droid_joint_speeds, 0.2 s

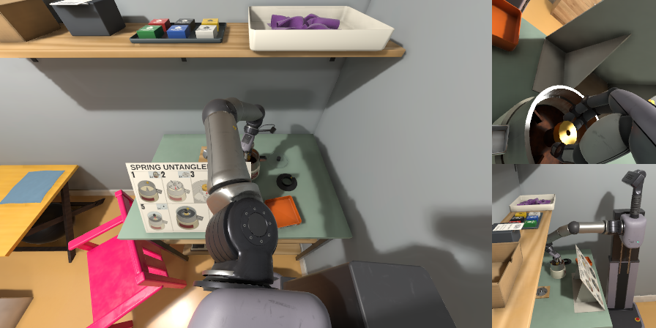R joints 121 67 -72 63 -127 94 0, 85 -575 114, 0 0 -100, 44 90 0, 26, tips 12 20 104, 20 59 105, 5 58 105, -8 34 49. Torso joints 827. Base. Head -86 52. Camera 55 -79 693, 5 -62 -79, -100 -7 0

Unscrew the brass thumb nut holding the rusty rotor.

[0.35, -0.12, -0.48, 0.79, 1.15, -0.34, 1.06, 0.62, 0.001, -0.008, 0.000, 0.000, 0.000, 0.000, 0.000, 0.005, 0.000, 0.000, 0.000, 0.000, -0.002, 0.000, 0.000, 0.00, 0.00, 0.00]
